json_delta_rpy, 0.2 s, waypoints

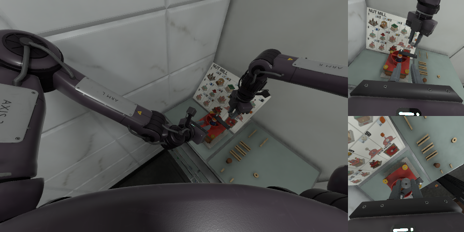R 482 -320 236, 0 0 -100, -100 -7 0, 26. L 398 -154 278, 49 -71 -50, -77 -63 14, 26. Base. Camera 129 -6 742, 57 -2 -82, -4 -100 0

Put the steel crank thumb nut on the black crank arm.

{"right": {"position": {"x": 11.6, "y": 46.7, "z": 11.9}, "rotation": {"roll": 0.1, "pitch": 0.1, "yaw": 8.0}, "grip": 0.00}, "left": {"position": {"x": 0.2, "y": -42.4, "z": -23.5}, "rotation": {"roll": -5.2, "pitch": -8.3, "yaw": -1.1}}, "base": {"forward": -0.1, "left": 0.0, "turn_left": 0.0}}
